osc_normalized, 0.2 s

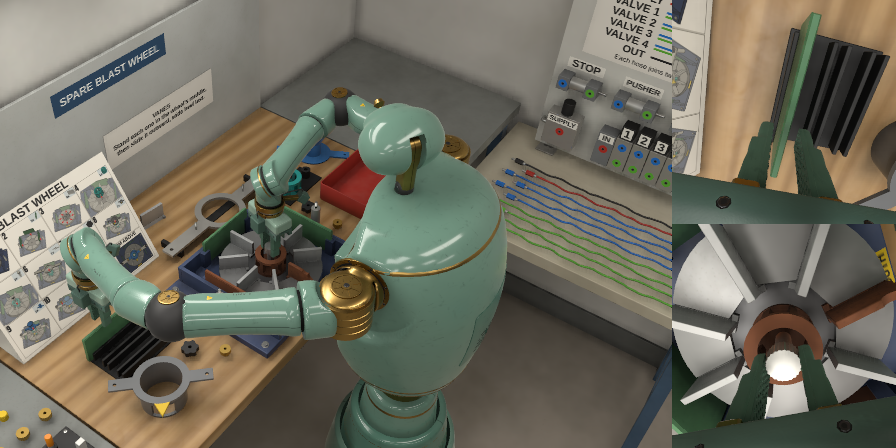R 394 -32 88, 0 1 -100, -92 38 1, 28. L 600 336 83, -1 -1 -100, -99 12 1, 22. Base. Camera -313 1114 1438, 31 -66 -69, -88 -47 5

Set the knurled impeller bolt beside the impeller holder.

[0.000, 0.000, 0.000, 0.004, 0.001, 0.711, 1.00, 0.000, 0.000, 0.000, 0.000, 0.000, 0.000, 0.61, 0.000, 0.000, 0.000]
